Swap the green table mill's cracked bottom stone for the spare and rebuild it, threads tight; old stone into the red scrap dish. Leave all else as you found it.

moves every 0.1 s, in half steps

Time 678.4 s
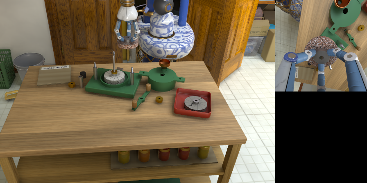C536 R494639537502600500486500401032t500477646i521513645m478513646e520555614

R428450425499518501500
R431472428499516501500
R446496441499512501500
R468516465
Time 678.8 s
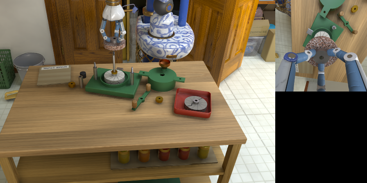C536 R482636523502600500476501403032t500477646i521513645m478513646e508564602

R487518485
hold
hold
hold
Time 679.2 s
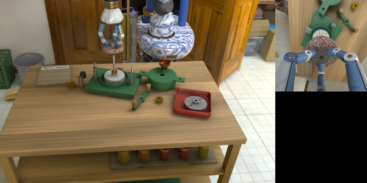C536 R481638522501600499476500403032t500477646i521513645m478513646e506566600

R501500501499502501500
R501504501
R501506504
R500508506
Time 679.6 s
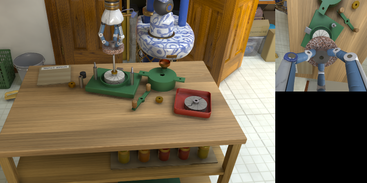C536 R481639523501600499475499403032t500477646i521513645m478513646e506566600

R500508503
R501508501
R501510501
R500508500
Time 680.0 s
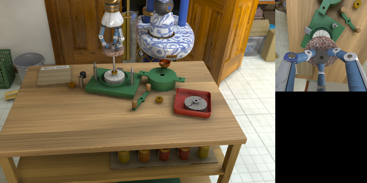C536 R481642523501600499475499403032t500477646i521513645m478513646e506566600

R500506500
hold
hold
R500514500
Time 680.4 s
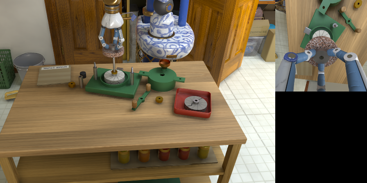C536 R481643523501600499475499403032t500477646i521513645m478513646e506566600

R500532500
R501554499
R503572500
R501580501t500532481i460481470m540475466
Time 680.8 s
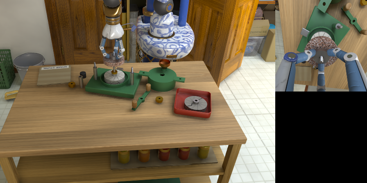C536 R481657523501600499475499403032t500477646i521513645m478513646e504568598

R500580500
R500568500e479520486
R500554500e482518489
R500536500
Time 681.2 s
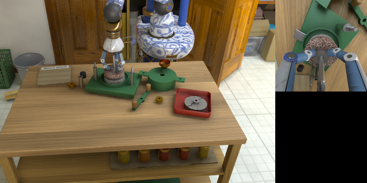C536 R481671523501600499475499403032t500477646i520513645m478513646e500572595

R501518499
R501504499
R500500500
R500500500500498500500
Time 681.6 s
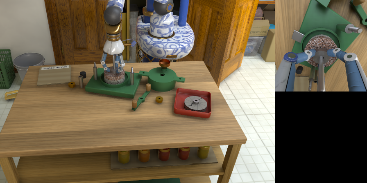C536 R481673523501600499475499403032t500477646i520513645m478512646e500573594

hold
Rt499532481i462480470m542476465
R500498500
hold
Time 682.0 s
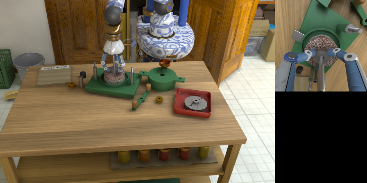C536 R481673523501600499476499403032t500477646i520513645m478513646e500573594

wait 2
Rt499528485i466482476m537478472
R500502500500498500500t500512495i484492493m518490492
Rt500499500i500500501m500500501
R500502500500498500500t500499500i501501500m499500500
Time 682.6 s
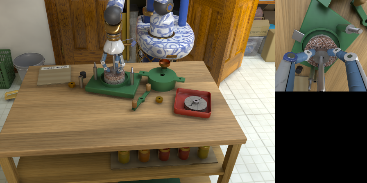C536 R481672523501600499477499403036t500475646i522513646m477513647e500573594

R500502500500498500500t500499500i501501500m499501500
R500500500500496500500t500499499i501501499m499501499
Rt500496500i503502500m497502500
R499500501500498500500t500490500i509504500m493505499
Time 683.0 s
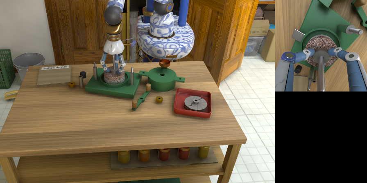C536 R481673523501600499479499402041t500472646i524515646m474515647e500573594

R499498501500498500500t500490501i508504501m494504500
R500496500500498500500t500494501i505502501
R500486500500498500500t500498500
R500468500i501500500
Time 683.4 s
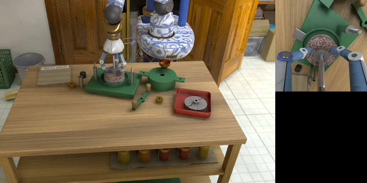C536 R481670523501600499480499402055t500464647i531518647m469518647e500573595

R500436500
R500410500
R499392501
R503390503500502500500t500497500i503502500m497501500
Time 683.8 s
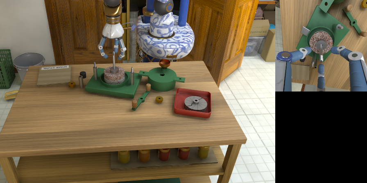C536 R481651523500600498480498402056t500464646i531518647m469518647e504568599

R521410502501512499500t500491500i508505500m492504500
R547440504501526499500t500486500i512507500m488507500
R583480505501544499500t500483500i515509500m485509500e542474513
R610510508501558499500t500483500i516509500m484509500
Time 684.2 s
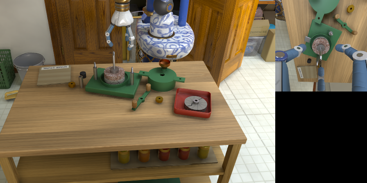C536 R494641524501600499457499410087t500448646i544526647m456526647e512562602

R621532508500568500500t500483500i516509500m484509500
R623546507500570500500t500482500i516509500m484509500
R619556508500570497500t500482500i516509500m484509500
R614564507500570497500t500486500i515508499m486508499
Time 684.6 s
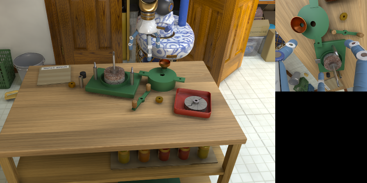C536 R520652526500600500418500442133t500425647i564537647m436537647e523558603

R606570506500568497500t500490500
R592572506499560499500
R561562504499540499500t500498500i501501500
R531546501499518499500
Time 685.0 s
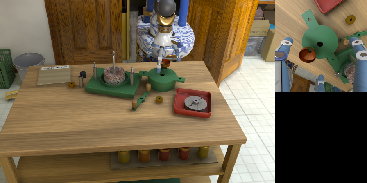C536 R537666528501600500403501475142t500418647i571541646m430541646e529559598

R511524501499506499500
R503506500
hold
R500500500
hold
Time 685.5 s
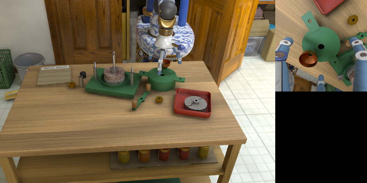C536 R538668528501600499403501477142t500418647i571541646m430541646e529560596

hold
hold
R500500500
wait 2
R500512500
R500528500500498500500e487512485
R500548497500496500500
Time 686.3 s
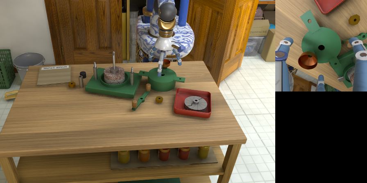C536 R538671528501600499403501476142t500418647i571541646m430541646e528561595

R499558499500496500500
R500554500
R500542500500498500500
R503526500500496500500
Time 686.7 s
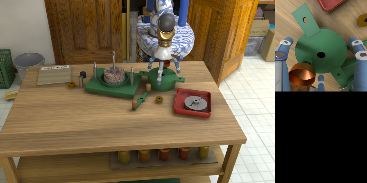C536 R538682528501600500403501474142t500418647i571541646m430541646e526565588

R500514500t500503500i497498500m503498500
R499506501t500509500i492495500m508495500
R500502500499502499500t500512500i489494500m511494500
R500500500t500511500i490494500m509495500
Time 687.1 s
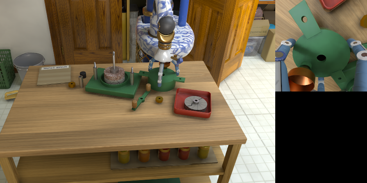C536 R538684528501600500404501473132t500426647i565537646m436537646e526566587

R500500500500502500500t500505501i496498502m505497502
R500498500t500514504i476486504m525486504
R500498500500504500500t500531504i455475500m545474499
Rt500541501i444468493m555468492
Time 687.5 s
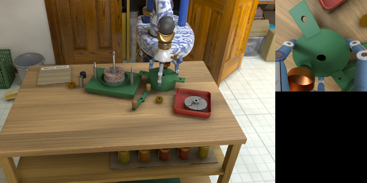C536 R538684528502600500403501475128t500427648i563535647m438536647e526566587

Ri444470493m554469492
R500500500500502500500
hold
hold
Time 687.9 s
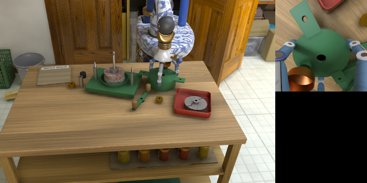C536 R538684528502600500403502476127t500428648i563536647m438535647e526566588

R500488500
R499470501
R494436500
R486402499
